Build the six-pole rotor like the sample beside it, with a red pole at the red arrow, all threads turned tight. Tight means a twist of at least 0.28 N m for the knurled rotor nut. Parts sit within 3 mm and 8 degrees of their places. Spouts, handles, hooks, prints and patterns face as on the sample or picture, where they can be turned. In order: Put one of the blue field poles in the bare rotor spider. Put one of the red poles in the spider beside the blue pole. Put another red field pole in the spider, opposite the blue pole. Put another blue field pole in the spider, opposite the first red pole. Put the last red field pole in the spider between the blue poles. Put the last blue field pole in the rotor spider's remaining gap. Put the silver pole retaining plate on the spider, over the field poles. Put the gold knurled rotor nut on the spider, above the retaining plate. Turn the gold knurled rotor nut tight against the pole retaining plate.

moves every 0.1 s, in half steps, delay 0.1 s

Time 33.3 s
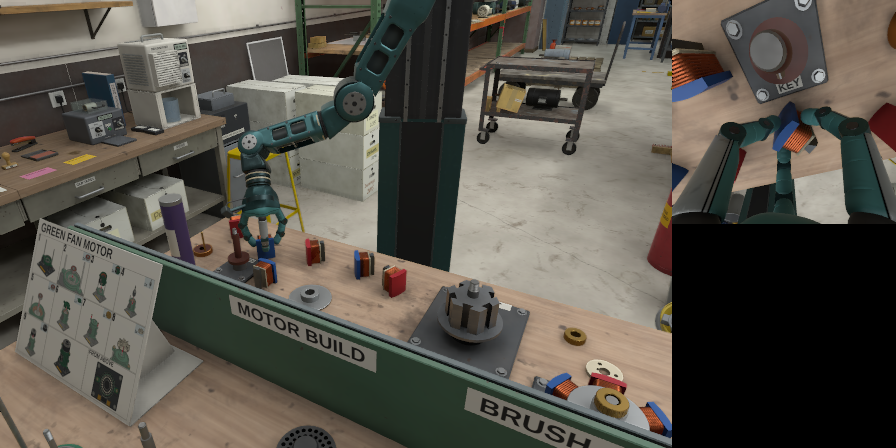C528 R452644496500600500482500598034t500487653i527516652m473516652e509560515

Rt500519488i475486487m524486487
Rt500519489i476486487m523486488
hold
Rt500517490
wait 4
R500496500
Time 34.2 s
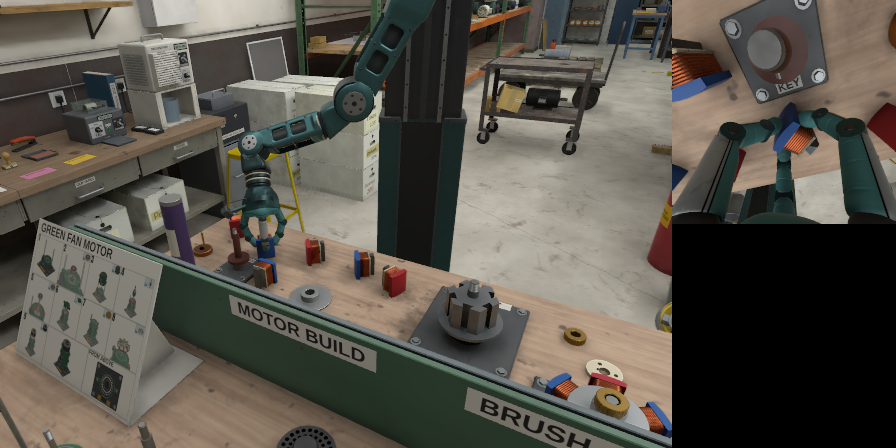C528 R452645496500600500482500598026t500489651i523514651m477513651e509560515

hold
hold
R500478500t500520487i472484483m527484484
R500456500502498500500t500526482i465480476m534480476
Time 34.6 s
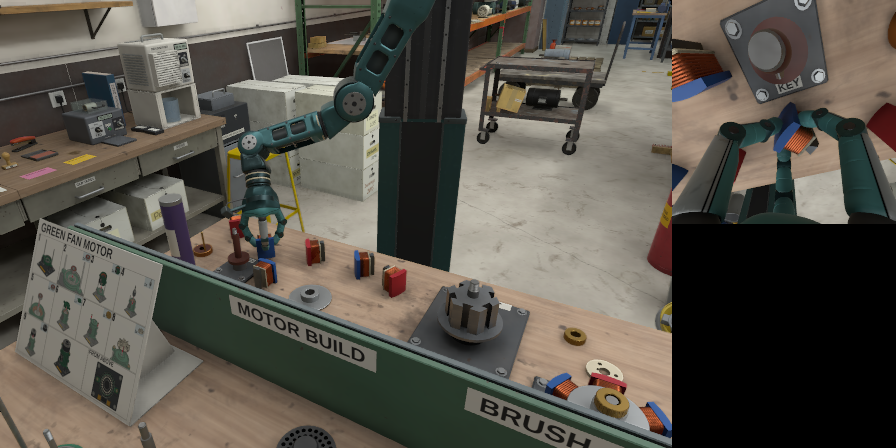C528 R452645496500600500482500598026t500490651i523514651m477513651e509560515

R503432492502494500500i464479475m535479475
R507410483500488500500t500526482i464479474
R508396473500482500500
R511394463500476500500
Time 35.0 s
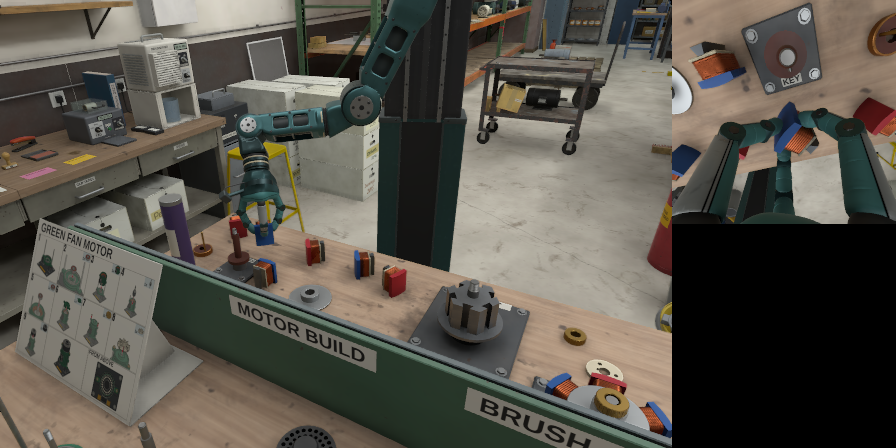C528 R452631495500600500477500597025t500490650i523513651m477513651e513562514

R520404446500474500500
R528420429500474500500
R543448413502474498500
R550470404500476498500
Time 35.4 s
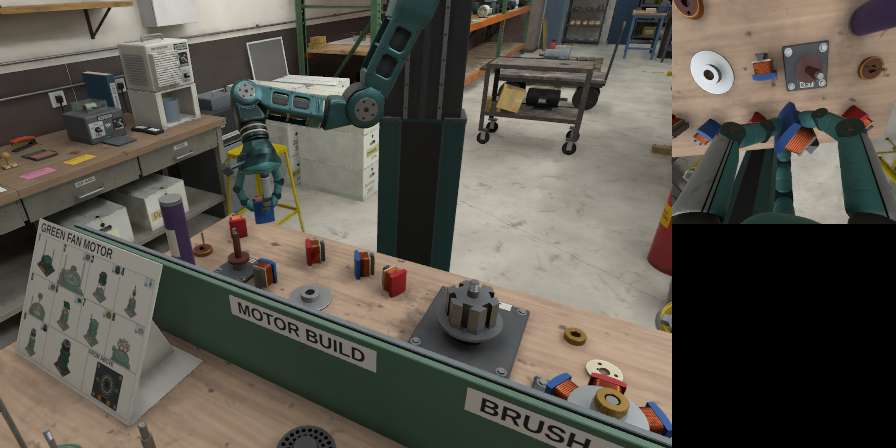C528 R456611483499600500459500591025t500490650i523513651m477513651e514562510

R557484401500476500500
R560488406500476500500
R567490411500476500500
R575490416498476500500
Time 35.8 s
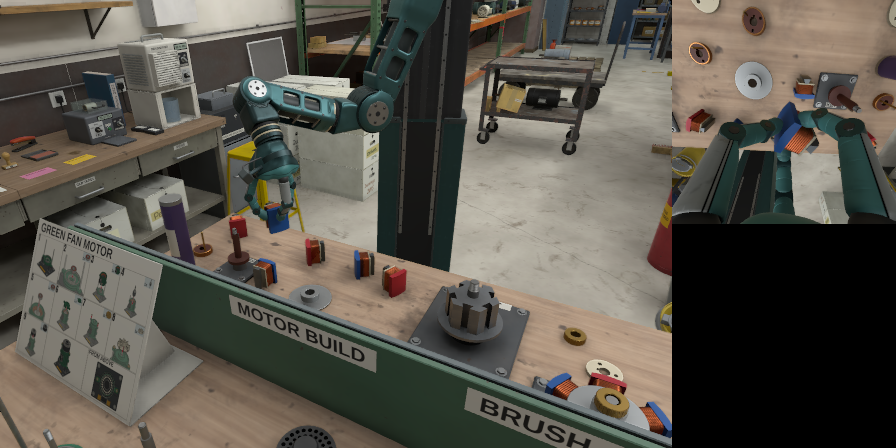C528 R468607462500600501443499582025t500490650i523513651m477513651e518563502

R580490423498476500500
R585492427500478500500
R589494430500478500500
R592494436500476500500
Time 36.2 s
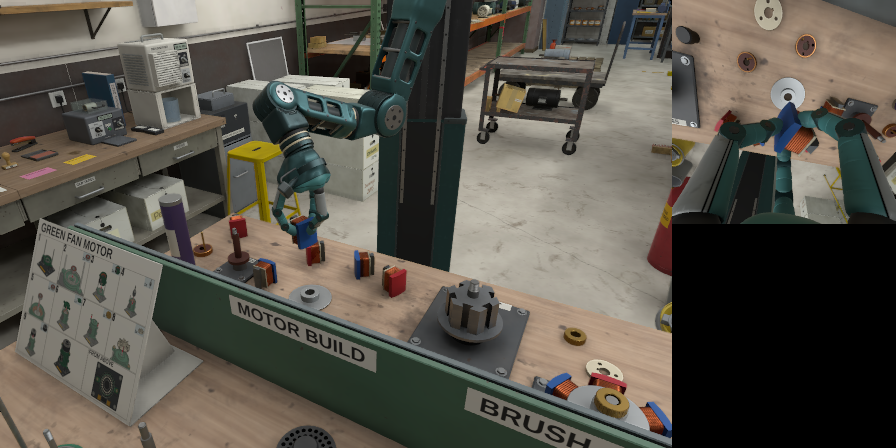C528 R485606444500600501429499571025t500490650i523513651m477513651e524564495

R595494441498476500500
R597496443498476500500
R600496448500476500500
R602494454500478498500
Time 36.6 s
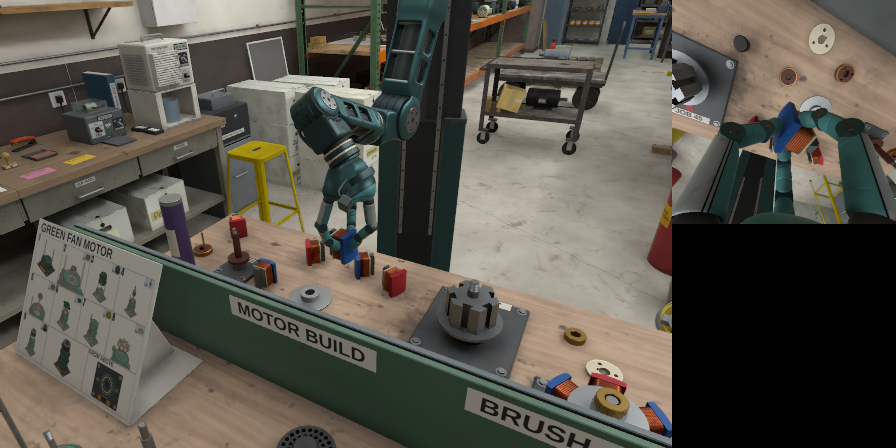C528 R506606431499600501418499557025t500490650i523513651m477513651e531565491

R603494458498478498500
R604494462498476500500
R607494471500476500500
R610492479500476500500
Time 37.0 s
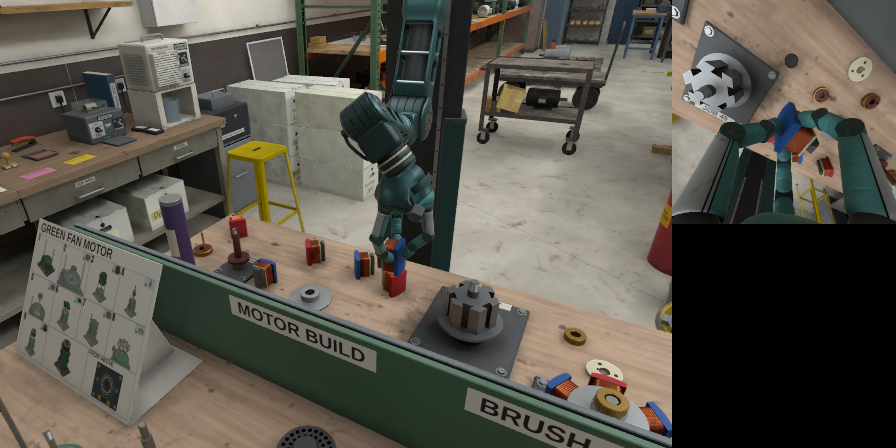C528 R529606421500600501409499541025t500490650i523513651m477513651e538565487

R613490488500476500500
R614490496498476498500t500525483i464478473m535479474
R611494500498478498500
R609500503500478500500
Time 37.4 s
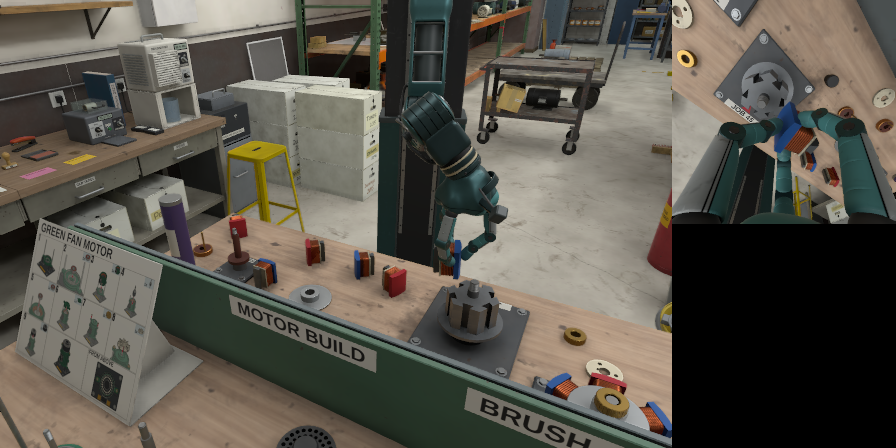C528 R554605418500600501403500524025t500490650i523513651m477513651e546565485

R596520504500476500500
R578542503500478500500
R550550503500482498500
R528542504500488498500
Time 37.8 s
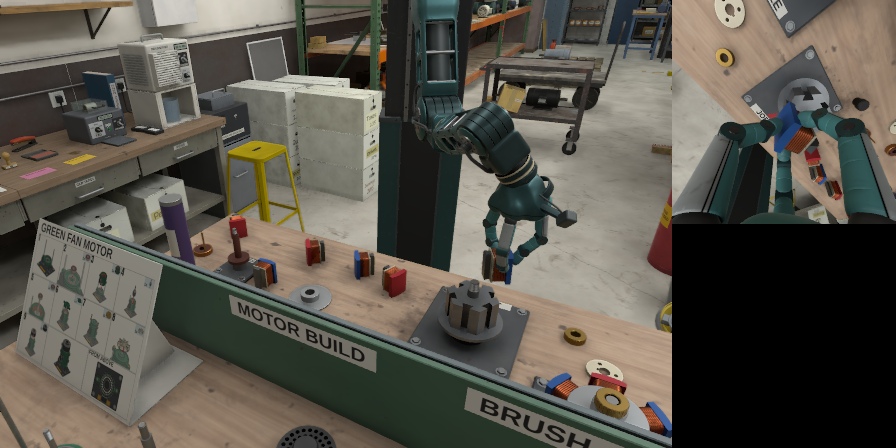C528 R575611418499600501400499507025t500490650i523513651m477513651e553564484

R510524503498494500500
hold
hold
hold
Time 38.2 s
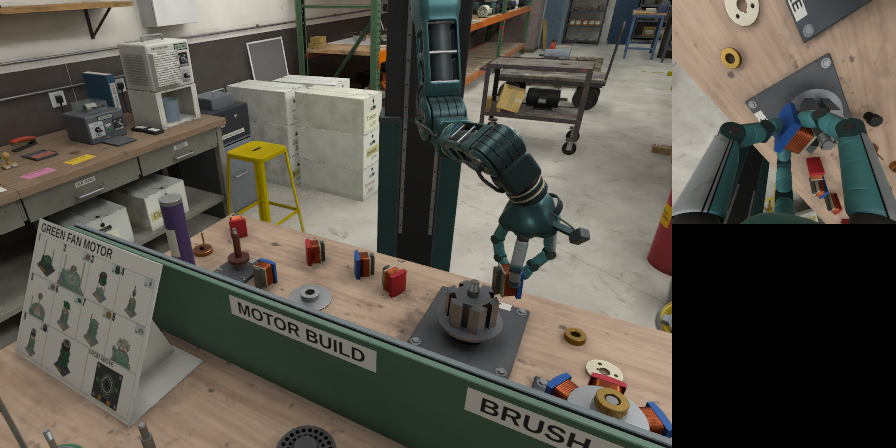C528 R579617419500600500400500501025t500490650i523513651m477513651e554564484

hold
hold
hold
R500496500499500504500
R500498500501500508500
